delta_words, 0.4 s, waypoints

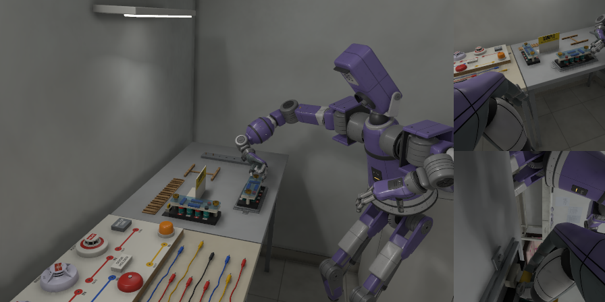R 174 722 1574, -19 59 -79, 96 -6 -28, 7, tips 16 32 124, 16 62 125, 5 46 118, -10 43 55. L 486 520 999, 10 91 41, 97 0 -25, 96, tips 15 12 123, 21 -106 124, 4 -106 125, -13 -107 122. Base. Camera 1582, 2 35 94, 100 -5 0

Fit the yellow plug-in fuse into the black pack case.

R right 1 down 11 away 1 tipaway 0 close 7t500513496i502488496m500500499r500499500 L right 0 B500500500
